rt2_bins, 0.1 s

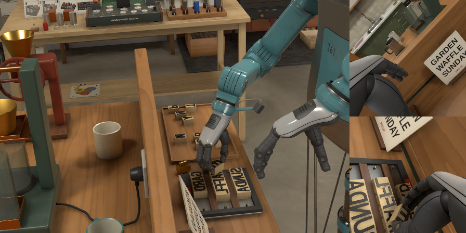R 409 -100 70, -10 -5 -99, 90 42 -11, 31, tips 16 23 124, 21 69 125, 5 70 125. L 416 341 312, 0 0 -100, -97 26 0, 96, tips 15 12 123, 21 -106 124, 4 -106 125. Base. Camera 834 1122 853, -23 -87 -44, -96 28 -5

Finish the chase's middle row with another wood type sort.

0 131 145 127 130 122 103 212 128 128 128 128 128 128 128 128 128 128 128 128 128 128 128 0 128 128 128 128 128 128 128 128 128 128 128 128
